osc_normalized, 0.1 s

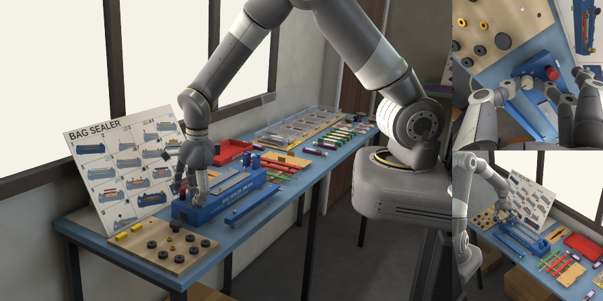R 576 23 68, 1 -2 -100, 62 -78 2, 20, tips 0 -23 174, 30 94 176, 0 20 176, -30 95 176. Base. Camera 195 1032 595, 27 -90 -34, -96 -29 3

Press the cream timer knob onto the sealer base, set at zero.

[0.000, 0.000, 0.006, 0.000, 0.000, 0.000, 0.93, 0.000, 0.000, 0.000, 0.000, 0.000, 0.000, 0.000, 0.000, 0.000, 0.000, 0.000, 0.000, 0.000, 0.000, 0.000]
